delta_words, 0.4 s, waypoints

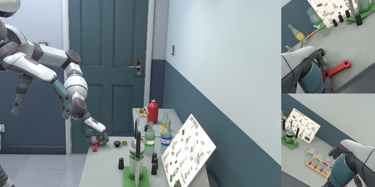R -271 257 761, 0 100 0, 100 0 6, 119, tips 21 -14 152, 30 130 154, 6 130 155. L -216 704 1498, 4 100 0, -100 4 3, 8, tips 24 -37 132, 26 -76 135, 9 -54 84. Base. Camera 702, 1 25 97, 100 -4 0

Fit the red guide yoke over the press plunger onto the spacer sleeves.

R right 0 L up 10 tipaway 0 close 8t501492498i501507497m500500495 B500500500
